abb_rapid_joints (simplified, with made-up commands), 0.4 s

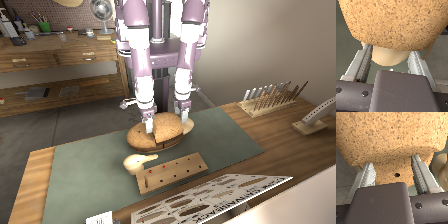R joints 4 24 55 90 0 11 -93, 376 -211 123, 0 0 -100, 100 -1 0, 61. L joints -36 57 1 106 -5 17 -49, 379 -38 128, 0 3 -100, -100 1 0, 60. Torso joints 859. Base. Camera 869 -335 644, -69 32 -65, 39 92 4
T_ROB_R: MoveAbsJ [3.9,23.5,54.9,89.9,-0.1,11.4,-93.1], v10, fine, tool0;
T_ROB_R: g_MoveTo 60.9;
T_ROB_L: MoveAbsJ [-36.3,57.1,1.0,106.0,-5.5,17.0,-49.0], v10, fine, tool0;
T_ROB_L: g_MoveTo 60.3;
Set_torso [858.5];
Set_base [0.0,0.0,0.0];

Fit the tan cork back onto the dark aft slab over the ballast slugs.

T_ROB_R: MoveAbsJ [2.4,25.7,55.0,88.9,-2.0,9.6,-88.7], v30, fine, tool0;
T_ROB_R: g_MoveTo 60.0;
T_ROB_L: MoveAbsJ [-36.0,58.8,1.7,105.3,0.1,13.6,-55.8], v40, fine, tool0;
T_ROB_L: g_MoveTo 59.4;
